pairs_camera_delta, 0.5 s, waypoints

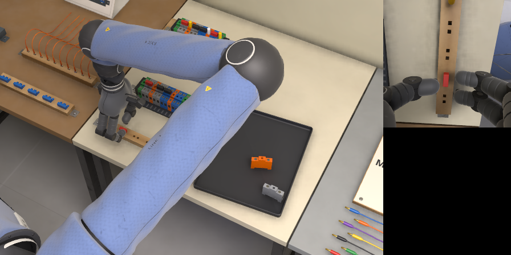R -192 -1 1658, 3 60 80, -48 71 -51, 21, tips 0 -23 158, 15 21 160, -15 21 160. Base. Camera 2181, -2 -60 -80

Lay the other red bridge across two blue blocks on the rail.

position x=+0 y=+9 z=+13 rotation rx=+0.0 ry=+0.1 rz=+0.2 grip=-1 thumb thumb_x=+0 thumb_y=+0 thumb_z=+0 index index_x=+0 index_y=+0 index_z=+0 middle middle_x=+0 middle_y=+0 middle_z=+0 | base forward=+0 left=+0 turn_left=+0.0
